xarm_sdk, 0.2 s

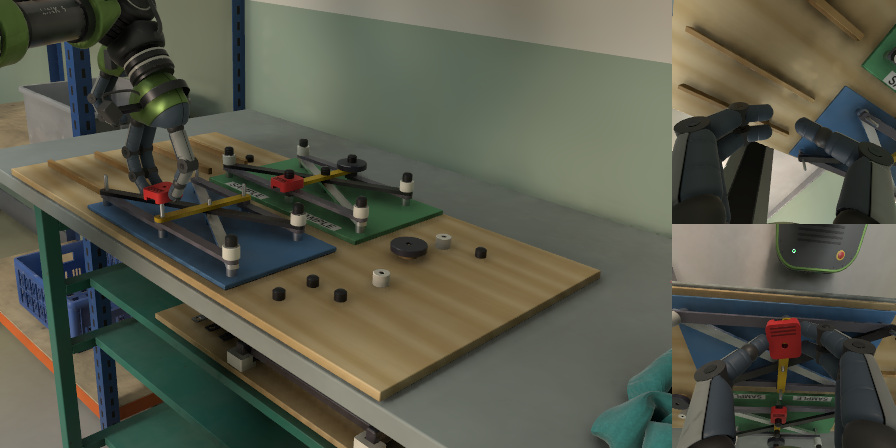R 338 -184 96, 0 1 -100, -17 99 1, 31, tips 0 -24 145, 12 24 146, -12 24 146. L 439 87 107, 0 0 -100, 41 -91 0, 21, tips 0 20 129, 12 -19 131, -12 -19 131. Base. Camera -161 -1029 429, 65 66 -37, 72 -69 4
right.set_servo_cartesian([337.9, -183.7, 95.7, 179.4, 0.3, -170.5])
right.set_gripper_position(207)
right.move_thumb(0.0, -23.8, 144.9)
right.move_index(11.5, 23.9, 146.4)
right.move_middle(-11.5, 23.9, 146.5)
left.set_servo_cartesian([438.8, 86.6, 106.9, 179.8, -0.2, 24.5])
left.set_gripper_position(145)
left.move_thumb(0.0, 19.7, 129.1)
left.move_index(11.5, -18.9, 131.0)
left.move_middle(-11.5, -18.8, 130.9)
base.move(0.0, 0.0, 0.0)

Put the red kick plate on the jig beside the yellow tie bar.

right.set_servo_cartesian([334.3, -180.4, 92.0, 179.4, -0.3, -178.4])
right.set_gripper_position(108)
right.move_thumb(0.0, -8.8, 140.0)
right.move_index(11.5, 13.0, 143.3)
right.move_middle(-11.5, 11.7, 143.1)
left.set_servo_cartesian([438.7, 87.0, 106.9, 179.7, -0.1, 24.5])
left.set_gripper_position(144)
left.move_thumb(0.0, 19.8, 129.1)
left.move_index(11.5, -18.8, 130.8)
left.move_middle(-11.5, -18.8, 130.7)
